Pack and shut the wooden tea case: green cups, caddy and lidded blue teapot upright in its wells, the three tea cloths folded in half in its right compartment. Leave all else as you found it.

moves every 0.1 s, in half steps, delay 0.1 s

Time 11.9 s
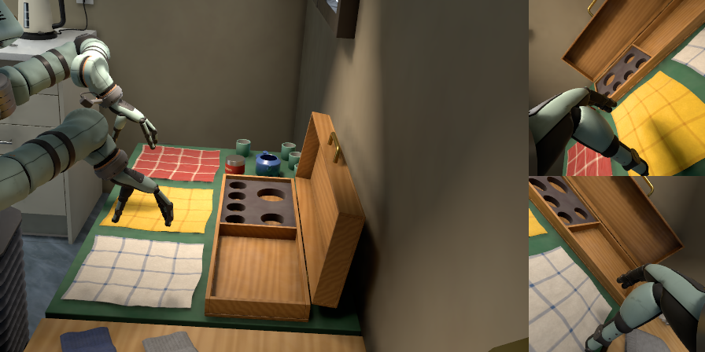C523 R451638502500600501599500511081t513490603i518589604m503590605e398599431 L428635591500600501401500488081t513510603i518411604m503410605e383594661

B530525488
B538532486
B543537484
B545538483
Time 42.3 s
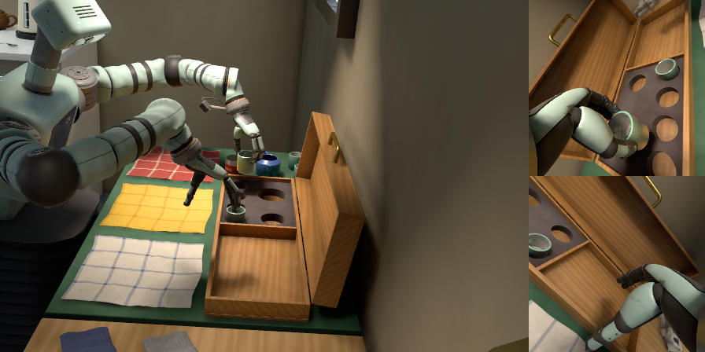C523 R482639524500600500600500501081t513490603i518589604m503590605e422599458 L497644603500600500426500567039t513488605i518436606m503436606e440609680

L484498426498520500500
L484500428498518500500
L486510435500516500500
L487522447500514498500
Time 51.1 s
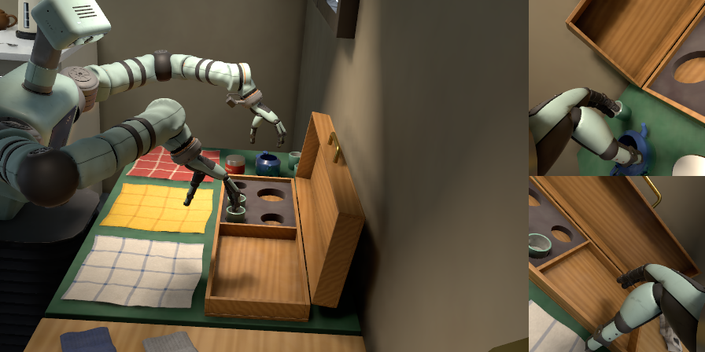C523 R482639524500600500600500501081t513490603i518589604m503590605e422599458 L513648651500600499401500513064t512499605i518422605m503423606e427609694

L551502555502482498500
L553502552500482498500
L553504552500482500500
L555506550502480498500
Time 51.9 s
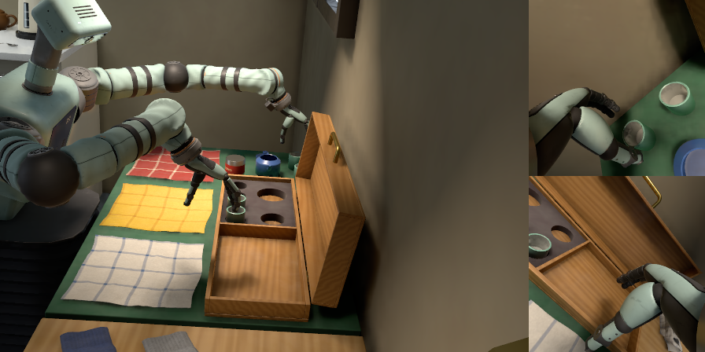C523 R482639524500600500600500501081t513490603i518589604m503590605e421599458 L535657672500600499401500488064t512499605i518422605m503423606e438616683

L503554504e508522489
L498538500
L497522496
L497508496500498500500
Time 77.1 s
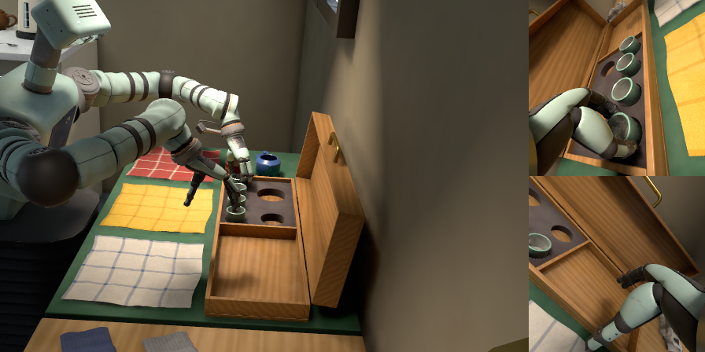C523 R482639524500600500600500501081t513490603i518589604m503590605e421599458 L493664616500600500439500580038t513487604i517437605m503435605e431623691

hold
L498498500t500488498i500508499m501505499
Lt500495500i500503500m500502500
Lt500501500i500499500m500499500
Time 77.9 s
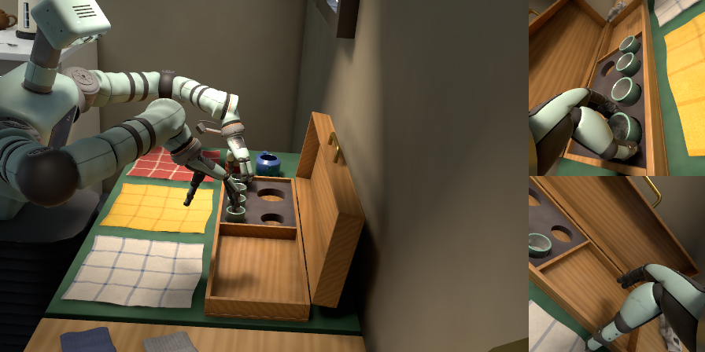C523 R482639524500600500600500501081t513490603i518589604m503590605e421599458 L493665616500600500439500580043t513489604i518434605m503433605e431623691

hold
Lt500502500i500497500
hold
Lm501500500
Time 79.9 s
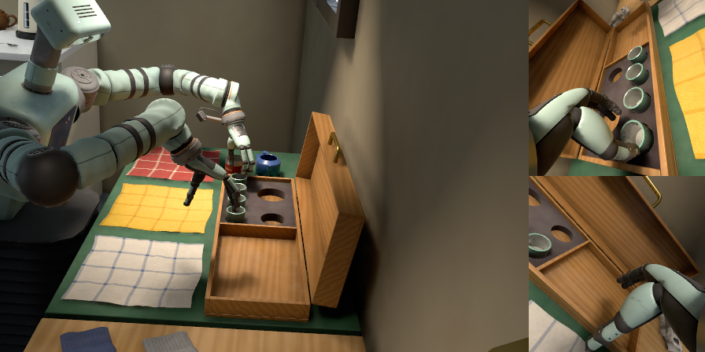C523 R482639524500600500600500501081t513490603i518589604m503590605e421599458 L493656616500600500439500580049t513492604i518430605m504430605e432618690

L498498500
hold
L498498500
hold
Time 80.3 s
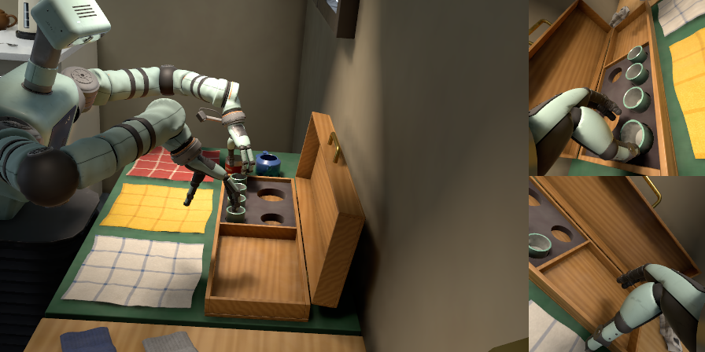C523 R482639524500600500600500501081t513490603i518589604m503590605e421599458 L493656616500600500439500580049t513492604i518430605m504430605e432618690

hold
L499492504500498500500t500504500i500495500m500496500
L497486509500496500500t500510500i500490500m500490500
L494476515500492500500t500513500i500487500m500487500
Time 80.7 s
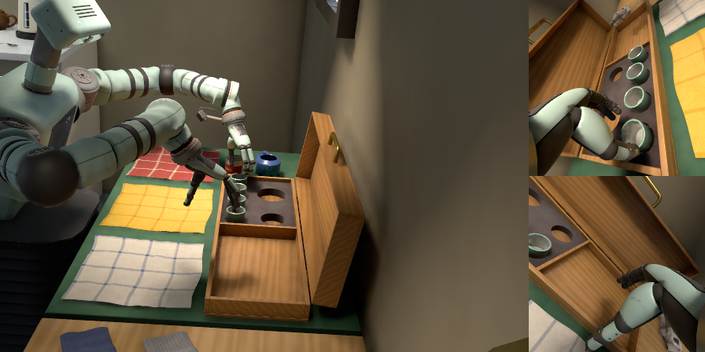C523 R482639524500600500600500501081t513490603i518589604m503590605e421599458 L493655617500600500438500579056t513495604i518426605m504426605e431618691

L494470523500488500500
L495472533500484500500
L494478537500480500500
L492486540500478500500
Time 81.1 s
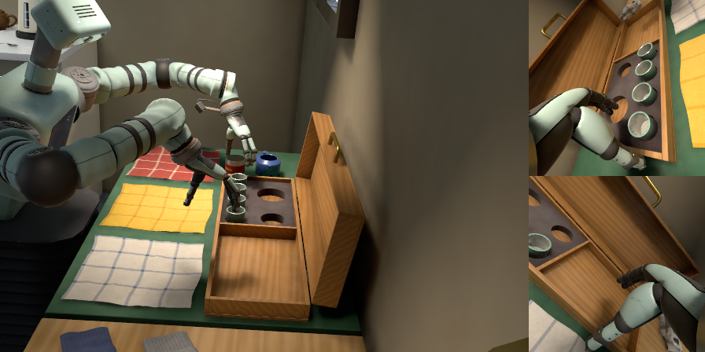C523 R482639524500600500600500501081t513490603i518589604m503590605e421599458 L492650624500600500429500571075t513505604i518417605m504417605e427613695

L493492542500476500500
L493494544502474500500
L493496546502474500500
L493498546500476500500
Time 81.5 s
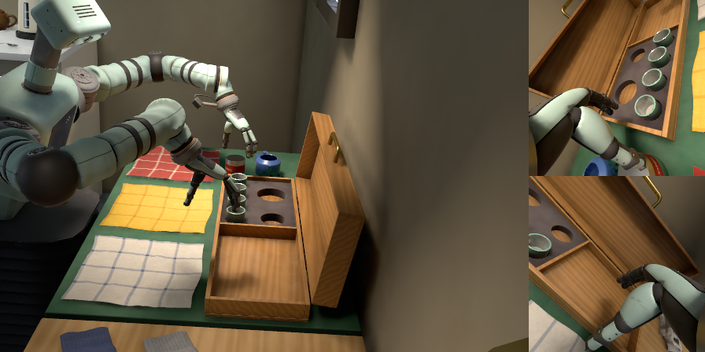C523 R482639524500600500600500501081t513490603i518589604m503590605e421599458 L490649633500600500417500555076t513505604i518417605m504417605e420610700

L493500544500476500500
L494508537500478500500
L493518532500482500500
L495532521500490500500
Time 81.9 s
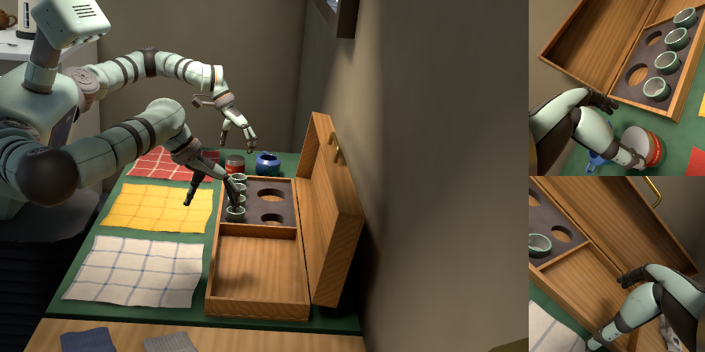C523 R482639524500600500600500501081t513490603i518589604m503590605e421599458 L489651642500600500409500541076t513505604i518417605m504417605e414608703

L498544511
L498544502
L498538500
L498526500
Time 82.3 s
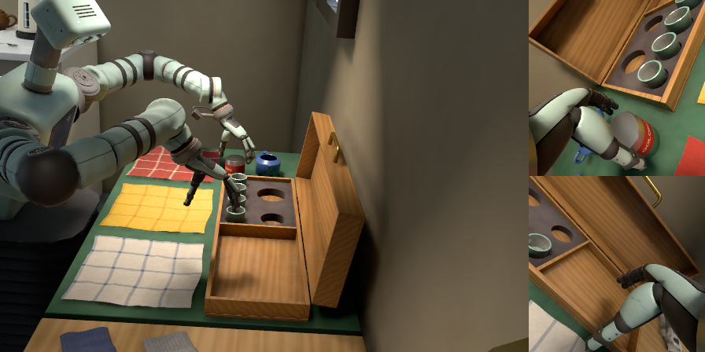C523 R482639524500600500600500501081t513490603i518589604m503590605e422599458 L489661643500600500408500540076t513505604i518417605m504417605e414612704

L498514500
L498504498
hold
hold
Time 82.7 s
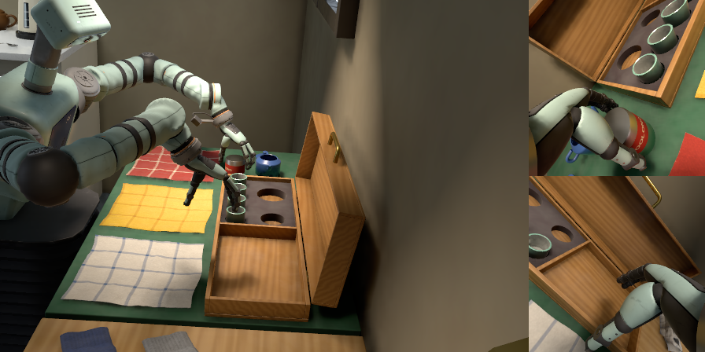C523 R482639524500600500600500501081t513490603i518589604m503590605e421599458 L489664643500600500408500540076t513505604i518417605m504417605e414613704

hold
hold
Lt500494500i500505500m500505500
hold
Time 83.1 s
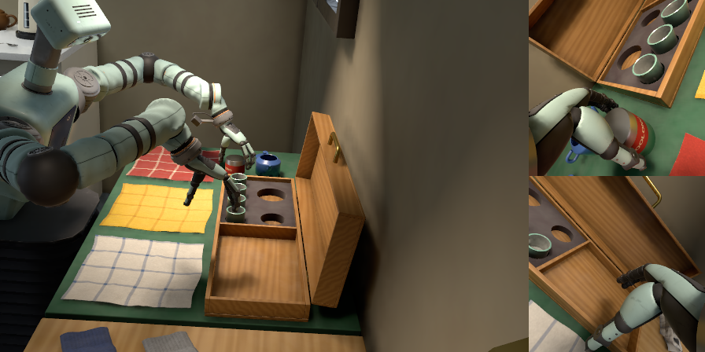C523 R482639524500600500600500501081t513490603i518589604m503590605e422599458 L489664643500600500408500540074t513504604i518418605m504417605e414613704

Li500505500m500505500
Lt500495500i500504500m500505500
Lt500495500i500505500m500505500
Lt500495500m500505500
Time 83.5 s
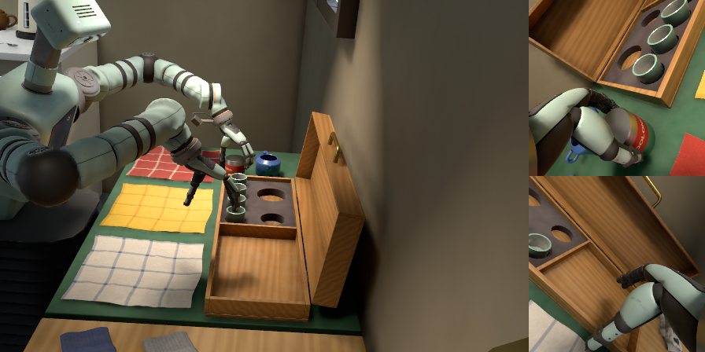C523 R482639524500600500600500501081t513490603i518589604m503590605e422599458 L489664643500600500408500540060t513497604i518424605m504424605e414613704

Lt500495500i500505500m500505500
Lt500495500i500505500m500505500
Lt500495500i500505500m500505500
Lt500501500i500501500m500499500
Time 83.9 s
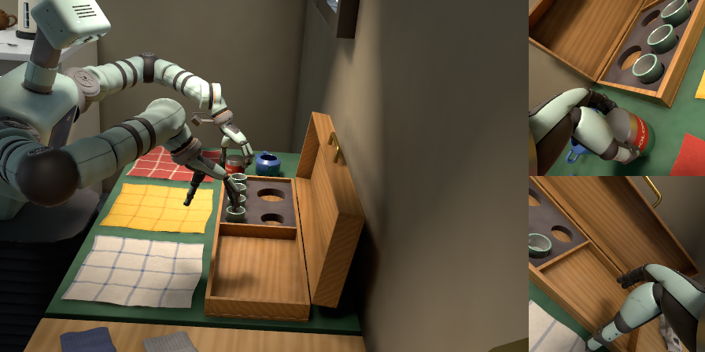C523 R482639524500600500600500501081t513490603i518589604m503590605e422599458 L489664643500600500408500540053t513494604i518429605m504428605e414613704

Lt500495500i500502500m500501500
Lt500489500i500505500m500503500
Lt500484499i500508499m500505499
hold
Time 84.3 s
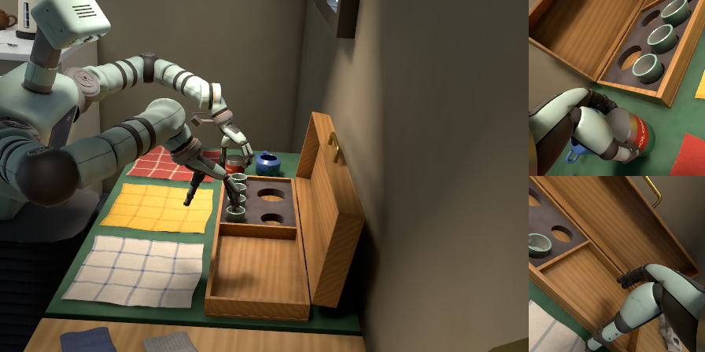C523 R482639524500600500600500501081t513490603i518589604m503590605e422599458 L489663643500600500408500540051t513492605i518429605m504428606e414613704

Li500509500m500506499
hold
Lt501486499i499509500
hold
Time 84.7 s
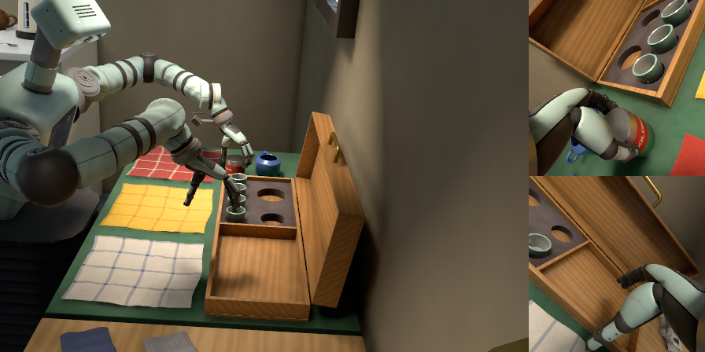C523 R482639524500600500600500501081t513490603i518589604m503590605e422599458 L489663643500600500408500540051t512492605i518430606m503428605e414613704

hold
hold
L498490500
L498478500
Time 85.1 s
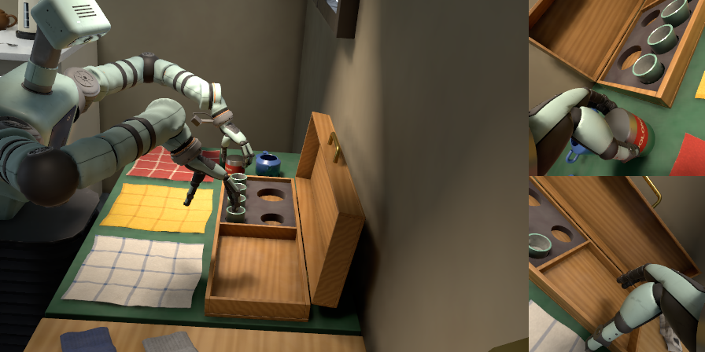C523 R482639524500600500600500501081t513490603i518589604m503590605e422599458 L489663643500600500408500540051t513492605i517430606m503428605e414613704

L498460498
L496444499
L497428496
L502424489
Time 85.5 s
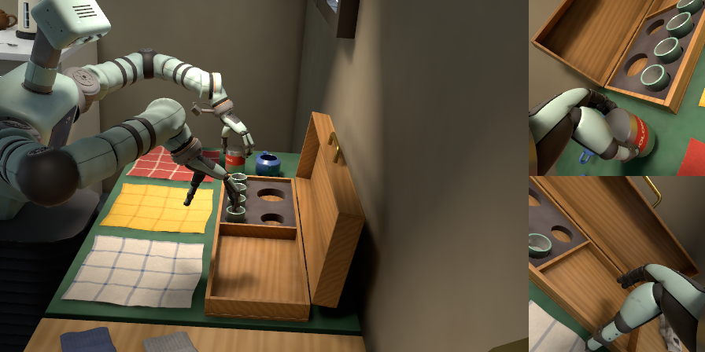C523 R482639524500600500600500501081t513490603i518589604m503590605e421599458 L489652643500600500408500540051t513492605i517430606m503428605e414609704

L509438468
L518456447
L524476433500502500500
L525492429
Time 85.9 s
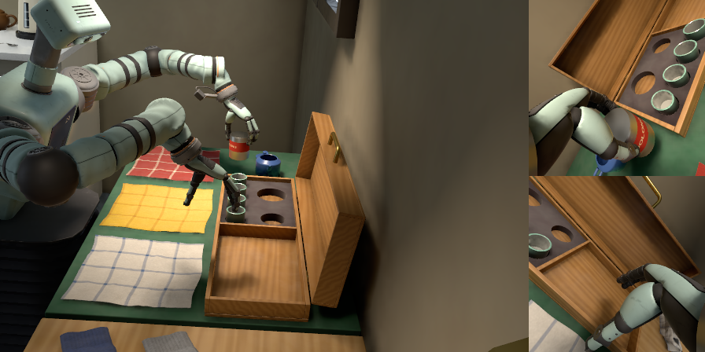C523 R482639524500600500600500501081t513490603i518589604m503590605e422599458 L493642633500600500409500540051t513492605i517430606m503428605e423608698

L523498427500502500500
L523496427
L523496427500502498500
L523496427
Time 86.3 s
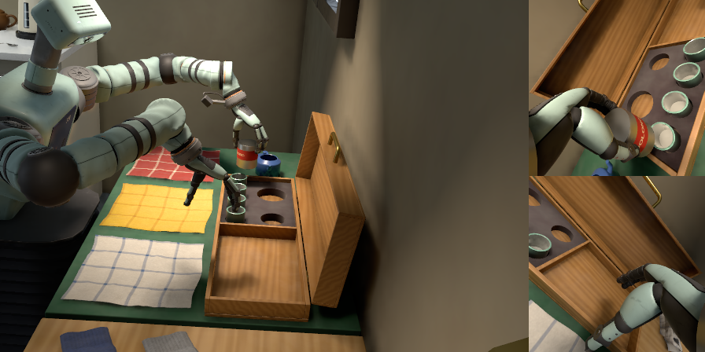C523 R482639524500600500600500501081t513490603i518589604m503590605e422599458 L499642616499600500409499542051t513492605i517430606m503428605e436610686

L525498427500502498500
L525498427500504498500
L523498427
L523496429500502498500
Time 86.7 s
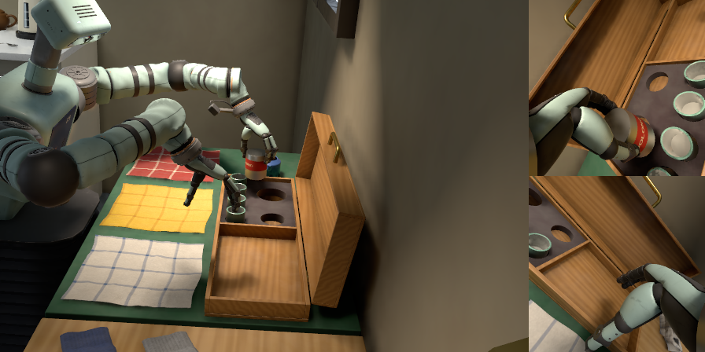C523 R482639524500600500600500501081t513490603i518589604m503590605e421599458 L505643600500600501410499544051t513492605i517430606m503428605e445611673

L525496429
L525496429500502500500
L523496429
L523498429498502498500
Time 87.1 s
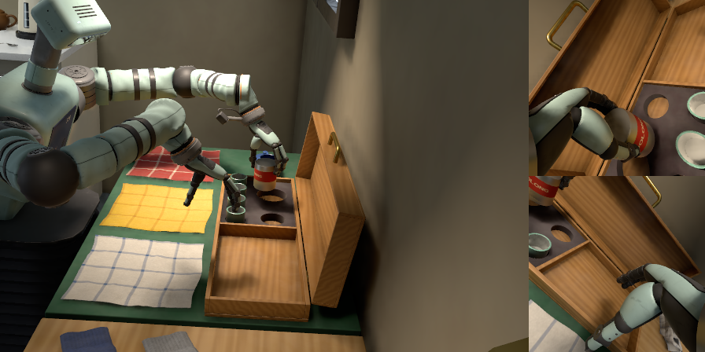C523 R482639524500600500600500501081t513490603i518589604m503590605e421599458 L511643584499600501411498545051t513492605i517430606m503428605e452610656

L523504431498504498500
L522514438
L513530457
L505544483e503522479
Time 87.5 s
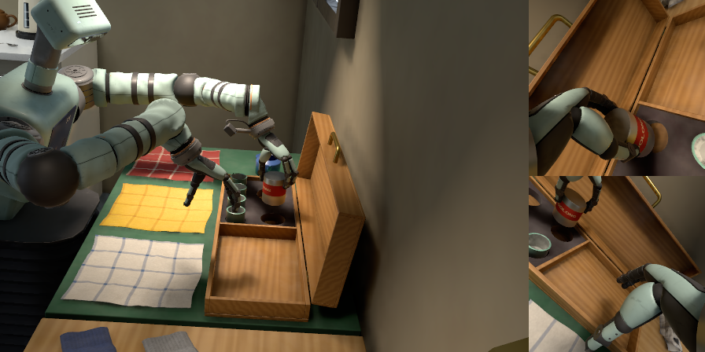C523 R482639524500600500600500501081t513490603i518589604m503590605e421599458 L516647570499600501411499546051t513492605i517430606m503428605e454613642

L500536498
L498520502
L496508503500500498500
hold
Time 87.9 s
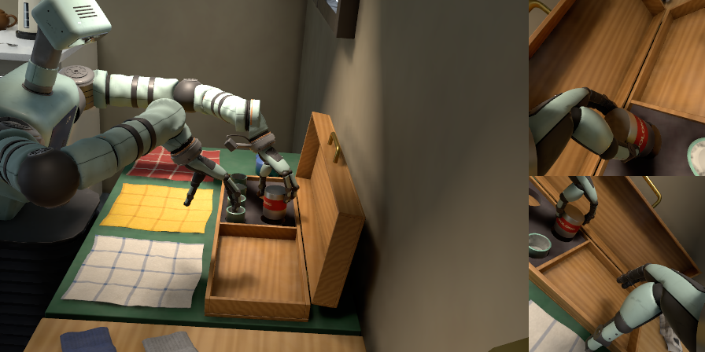C523 R482639524500600500600500501081t513490603i518589604m503590605e421599458 L517653570500600501411500546051t513492605i517430606m503428605e454615642

hold
L498496502
hold
hold
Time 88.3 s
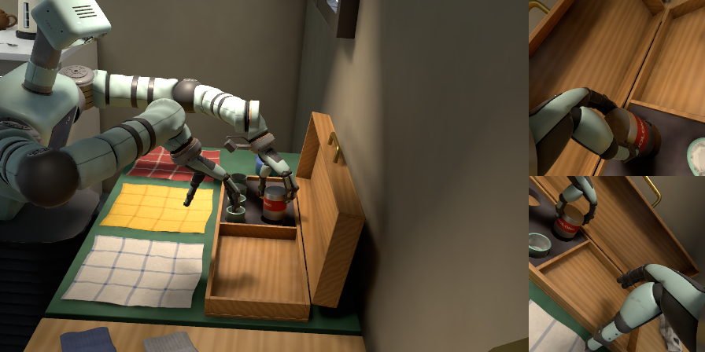C523 R482639524500600500600500501081t513490603i518589604m503590605e421599458 L517653570500600501411500546051t513492605i517430606m503428605e454615642

hold
hold
L496494503
hold
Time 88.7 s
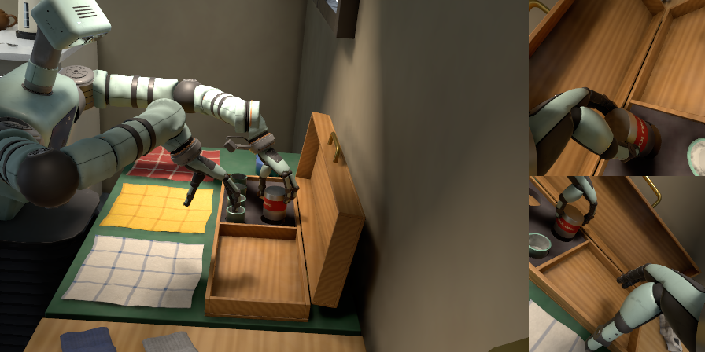C523 R482639524500600500600500501081t513490603i518589604m503590605e421599458 L517653570500600501411500546051t513492605i517430606m503428605e454615642

hold
hold
L496498503
L496500503
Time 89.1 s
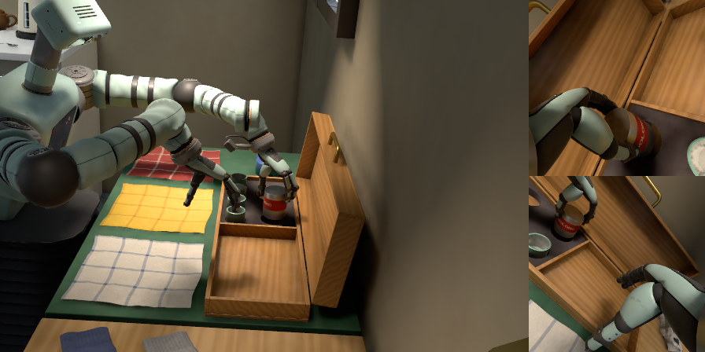C523 R482639524500600500600500501081t513490603i518589604m503590605e421599458 L517653570500600501411500546051t513492605i517430606m503428605e454615642

L496502503
L494506501
L494506501
L496506503
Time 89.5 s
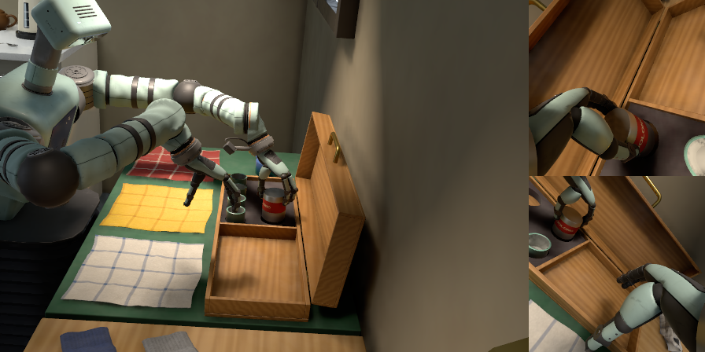C523 R482639524500600500600500501081t513490603i518589604m503590605e421599458 L516655570500600500411500546051t513492605i517430606m503428605e454616643

L498508502
L496508503
L496506503
L498506502
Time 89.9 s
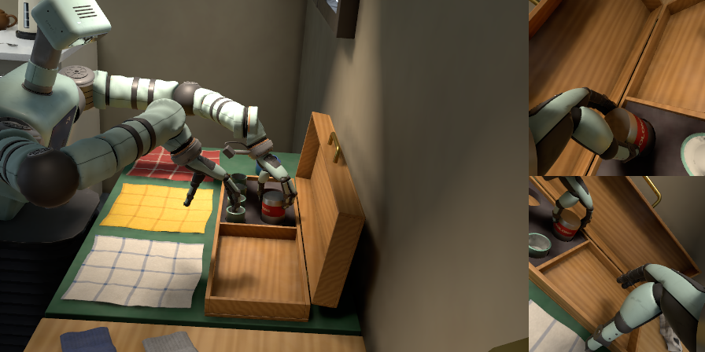C523 R482639524500600500600500501081t513490603i518589604m503590605e421599458 L516657570500600501411500546051t513492605i517430606m503428605e454618643

L498508502
L496508503
L496506503
L498506502
